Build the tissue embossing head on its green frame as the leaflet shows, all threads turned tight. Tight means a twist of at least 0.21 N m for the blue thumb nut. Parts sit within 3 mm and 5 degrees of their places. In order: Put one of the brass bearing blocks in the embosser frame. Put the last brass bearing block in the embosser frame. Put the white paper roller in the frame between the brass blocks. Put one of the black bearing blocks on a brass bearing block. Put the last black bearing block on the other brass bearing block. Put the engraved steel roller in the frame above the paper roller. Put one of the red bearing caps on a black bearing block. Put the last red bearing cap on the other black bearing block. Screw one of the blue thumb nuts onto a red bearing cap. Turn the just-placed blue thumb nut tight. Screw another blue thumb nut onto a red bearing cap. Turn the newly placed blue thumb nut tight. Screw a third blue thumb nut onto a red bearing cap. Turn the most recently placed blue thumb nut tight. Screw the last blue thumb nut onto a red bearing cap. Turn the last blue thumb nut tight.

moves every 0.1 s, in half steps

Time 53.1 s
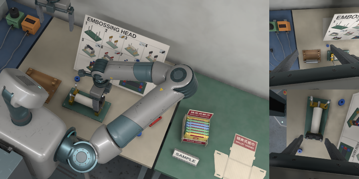C560 R503880452500600501537499593086e573780420 L450837521500600500596500473128e365780516

R565430502500486502460e542478416
R607456506500476502464
R636476511500468500500
R652488516500462500500
R656494523500460498500e555546404
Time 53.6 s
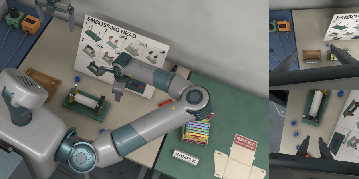C560 R526872454499600501518500598036e585781400 L450837521500600500596500473128e365780516

R657496532498460498500e543542421
R658496538500460498500e530534438
R657496544500460498500e525536454
R655494550500460498500e517532475
R652494557500460498500e509526498
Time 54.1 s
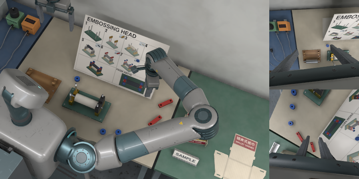C560 R558871463499600500490500600036e592789386 L450837521500600500596500473128e365780516

R649494565501460496500
R643494572501458496500
R639494581501456496500
R631498592501452496500
R623504603503448496500
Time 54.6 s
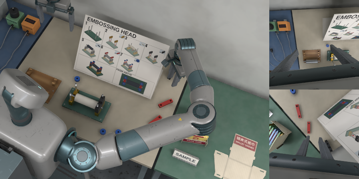C560 R587871479499600499460500592036e592794392 L450837521500600500596500473128e365780516

R604520615503438496500e463534621
R578540625503430496500
R539566625501426496500
R499592616501428496500
R470604594503442496500
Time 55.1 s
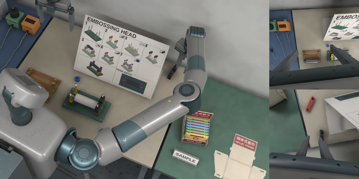C560 R599882502499600499422500563036e583803417 L450837521500600500596500473128e365780516

R456602571503460496500
R459578547502478498500
R473546525
hold
hold
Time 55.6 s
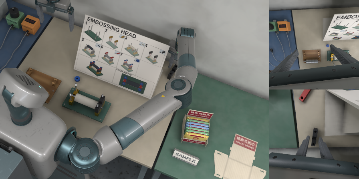C560 R593895510500600499415500552036e578813427 L450837521500600500596500473128e365780516

R496500499
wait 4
R496496497
hold
hold
hold
R499516496
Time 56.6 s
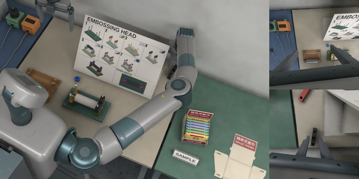C560 R593895510500600500415500552036e578813427 L450837521500600500596500473128e365780516

R499534496
R499546496
R498542498
R498526498
R498512498500500498464
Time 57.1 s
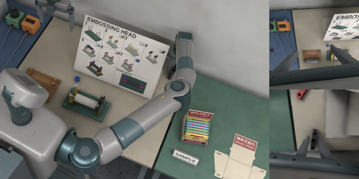C560 R593902510500600500415500552036e577817428 L450837521500600500596500473128e365780516

hold
hold
hold
R498492498
R501462492500504500500
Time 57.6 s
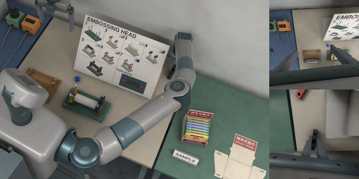C560 R593902510500600500415500552018e577817428 L450837521500600500596500473128e365780516

R505426485502512500500
R509390465502532500500e520434467
R510370445500554500500e526420446
R504366423500578500500e534414429
R490370413500596502500e532412416
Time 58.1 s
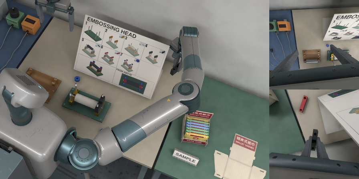C560 R594880501501600501436500577018e583804418 L450837521500600500596500473128e365780516

R466388408500608502500e527412413
R440406407500612502500e520418418
R410430416498610502500e511430429
R388450424498604502500e504442444
R368468436500598502500e494446466
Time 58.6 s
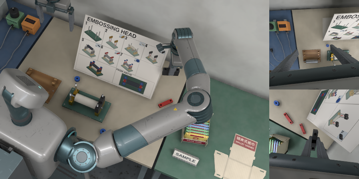C560 R580864484501600500506499600018e587787400 L450837521500600500596500473128e365780516

R355482446500592502500
R348490455500586502500
R342496462500580502500
R341500468500574502500e465454534
R338504472500570502500e457452547
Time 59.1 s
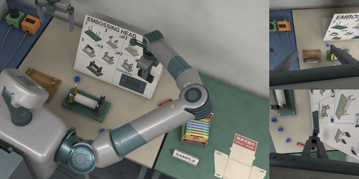C560 R549863476501600500560499580018e583777399 L450837521500600500596500473128e365780516

R340506476500568502500e448450557
R337506477500568502500e439450566
R339506478500566502500e430450570
R339506478500566502500e421448575
R339504478502566502500e408446576
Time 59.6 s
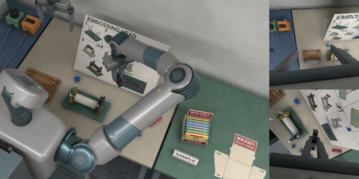C560 R517864472501600500590499543018e570765412 L450837521500600500596500473128e365780516

R339504478502570502500e398444576
R341502478502572502500e384442574
R342504476500578502500
R346506475500582502500
R349512471500584502500
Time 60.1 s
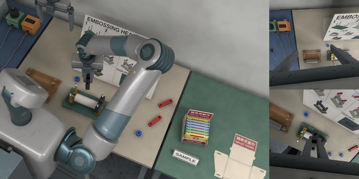C560 R485865467501600500600499491018e546752426 L449837521500600500596500473128e365780516

R377526473500570502500
R414540480502550502500
R454540487502528502500
hold
hold
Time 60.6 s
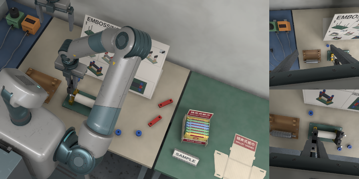C560 R470872465500600500593500463018e527748434 L449837521500600500596500473128e365780516

R499500496
hold
hold
R500500498
R502502498
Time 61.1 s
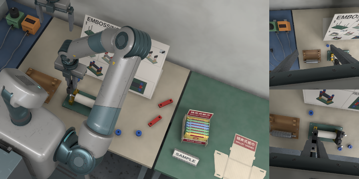C560 R470872464500600500593500463018e526748434 L449837521500600500596500473128e365780516

R502506498500500498500
R501508496
R501510496
R501510496
R500512498
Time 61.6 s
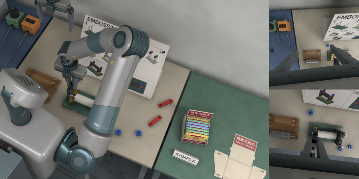C560 R470874464501600500593499463018e525748435 L449837521500600500596500473128e365780516

R500512498
R500512498
R500512498
R500512498e493504507
R500512498
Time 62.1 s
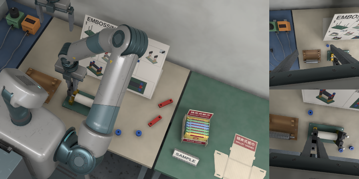C560 R470877464501600500593499463018e524749437 L450837521500600500596500473128e365780516

R500510498
R498510498
R499510496
hold
R500498498
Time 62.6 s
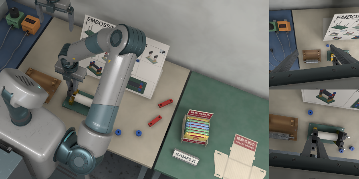C560 R470878464501600500593499463018e522749438 L449837521500600500596500473128e365780516

hold
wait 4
R499498496
hold
R499500496502502502500
R501504496
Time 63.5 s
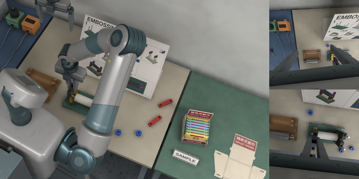C560 R470878464501600500593499463018e522749437 L449837521500600500596500473128e365780516

R501508496
R501512496
R500498498500500500500
hold
hold
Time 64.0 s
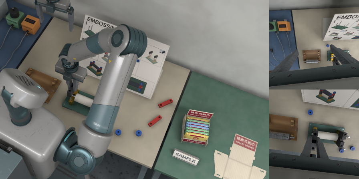C560 R470878464500600500593500462018e523750437 L449837521500600500596500473128e365780516

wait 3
R501498496
hold
hold
R501502496
R503508496
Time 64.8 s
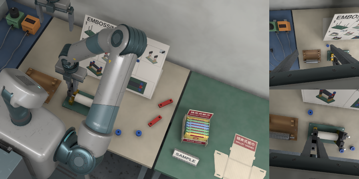C560 R470878464500600500593500462018e523749437 L449837521500600500596500473128e365780516

R503512496
R500498498
hold
hold
R501498496
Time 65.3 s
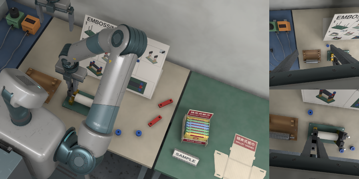C560 R470878464500600500593500462018e523750437 L449837521500600500596500473128e365780516

hold
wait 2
R502498498
hold
R502500500
R500506498
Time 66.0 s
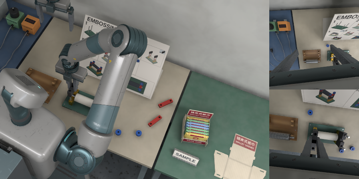C560 R471878464500600500593500462018e523750437 L449837521500600500596500473128e365780516

R500510498
R500512498
hold
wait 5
R503498496
hold
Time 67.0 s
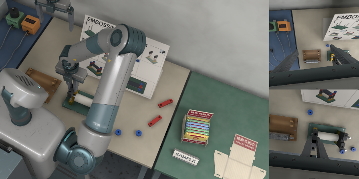C560 R471880464500600500593500462018e523750438 L449837521500600500596500473128e365780516

hold
R503524496
R503550496
R500562498
R500556498500500500500
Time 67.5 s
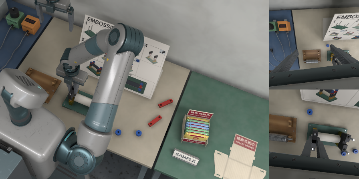C560 R471886464500600501593500463018e520753442 L449837521500600500596500473128e365780516

R501536496
hold
hold
hold
R503500496500500500512
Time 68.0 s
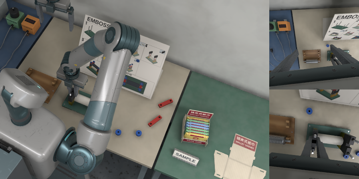C560 R471891464500600501593500463018e518755444 L449837521500600500596500473128e365780516

hold
R500494498
R500460498
R498424500
R496400499500496500500
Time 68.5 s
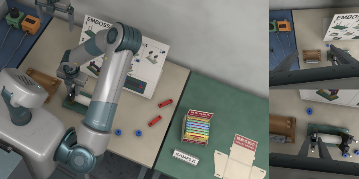C560 R471886465500600501593500463030e521753441 L449837521500600500596500473128e365780516

R486402499500486500529
R458434504500458500500
R427472511500426500500
R395512517500398500500
R378536520500382500500e437578584
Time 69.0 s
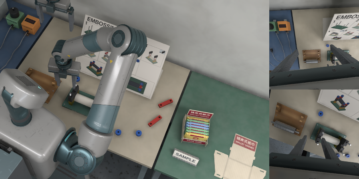C560 R461874466500600501600500496059e522753441 L450837521500600500596500473128e365780516

R372552519500374500500e426590588
R375558517500372502500e421596583
R377560515500372502500
R381560516502376502500
R389558516502398502500
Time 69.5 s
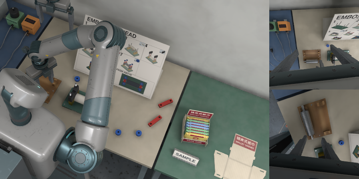C560 R436886470500600499566500576059e505772458 L449837521500600500596500473128e365780516

R404552514502426502500
R435534508502460500500
R467516502502482500500
R490504498
hold
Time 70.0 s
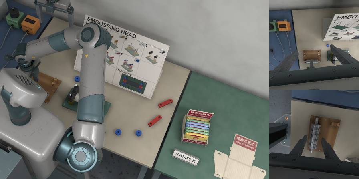C560 R423893473500600500537500593059e495782463 L449837521500600500596500473128e366780516

hold
hold
R500520498e506530511
R500540498e513556519
R500552498e516580525
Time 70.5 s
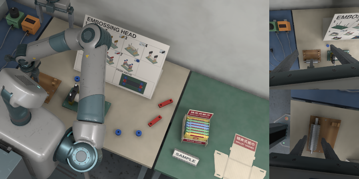C560 R423896473500600500537500593059e495785464 L449837521500600500596500473128e366780516

R500548498e520580522
R500530498e515560515
R500514498500500500460e509534508
R500502498500500500460
R498500498500500500460
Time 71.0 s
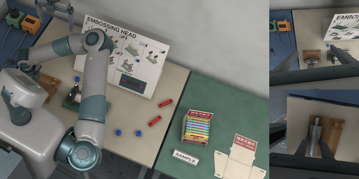C560 R423902473500600500537500593039e498796467 L449837521500600500596500473128e366780516

R500500498502500500490
R500494498500500500490
R500468498500500500490
R507436495
R530404489
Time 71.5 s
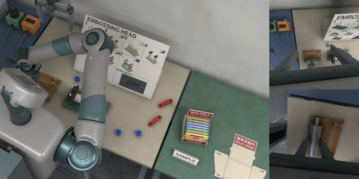C560 R423900473500600499537501593039e498794466 L449837521500600500596500473128e366780516

R563384481
R599384474
R621392472
R636404469e640438439
R640414467500500500500e644446429
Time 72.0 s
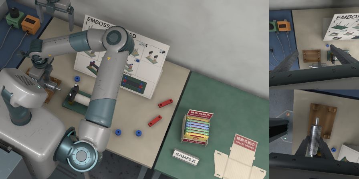C560 R441879469499600500537500593039e519780458 L450837521500600500596500473128e366780516

R647424467e647456420
R651436465e649470412
R656456462e650486406
R656478460e644502403
R640508461e626522416
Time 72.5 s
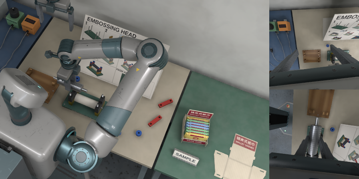C560 R472868462499600500537500593039e550774440 L450837521500600500596500473128e365780516

R614536467e600536435
R573560477e560548471
R537568487e527550499
R511550494e506538511
Re500520508
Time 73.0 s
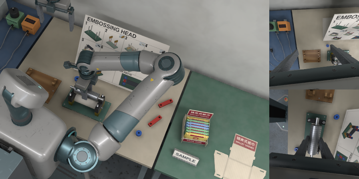C560 R487880458500600500537500593039e563782434 L450837521500600500596500473128e365780516

R498502498
hold
hold
hold
R500510498
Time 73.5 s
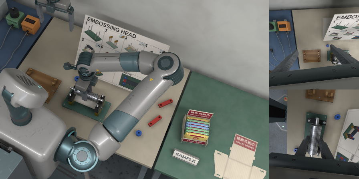C560 R487881458500600500537500593039e562783435 L450837521500600500596500473128e365780516

R499526496
R499538496e497532516
R499536496e497528514
R500522498e499516508
Re500506502
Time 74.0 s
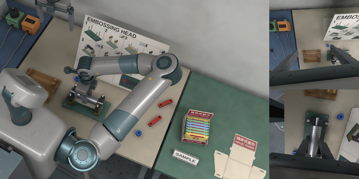C560 R487889458500600500537500593040e562788437 L450837521500600500596500473128e365780516

hold
hold
hold
R499500496500500500512
hold
hold
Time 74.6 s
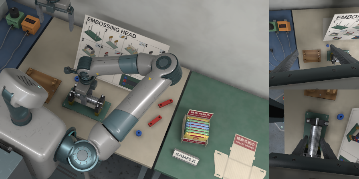C560 R487889458500600500537500593051e562788437 L449837521500600500596500473128e365780516

R500500498
R507498497500500500540
R529482489500500500540
R557466476500500500512
R591456462e577476403
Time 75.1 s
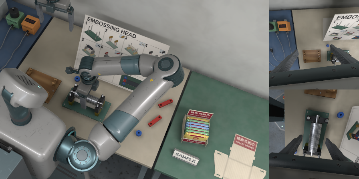C560 R490887457500600500537500593093e565787434 L449837521500600500596500473128e365780516

R613458450500502500500e592484377
R629472443500510500500e598494358
R635488440500518500500e596514349
R637506442500524500500e590528344
R637518444500528500500e578542348
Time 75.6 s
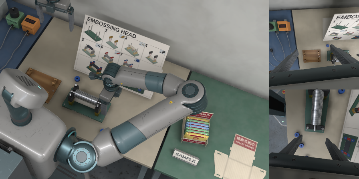C560 R516882446499600500544500590093e585786405 L450837521500600500596500473128e365780516

R638528451500528498500e567548352
R639536455498530498500e555554358
R639540463498530498500e541552369
R639542473498532500500e530552382
R640540490500534498500e521546402
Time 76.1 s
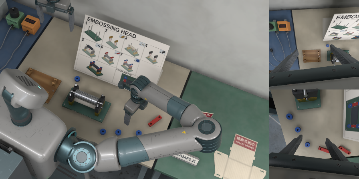C560 R544889438499600500562501578093e596797375 L450837521500600500596500473128e365780516

R638536504500536498500e514540425
R623528515500530498500e509530455
R602518521500520498500e504518478
R564508516500510498500e501506496
R531502510
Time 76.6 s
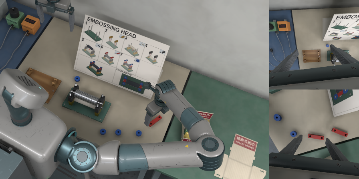C560 R568895440498600500576501565093e598803364 L450837521500600500596500473128e365780516

R507498503500502498500
hold
hold
hold
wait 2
R496496501
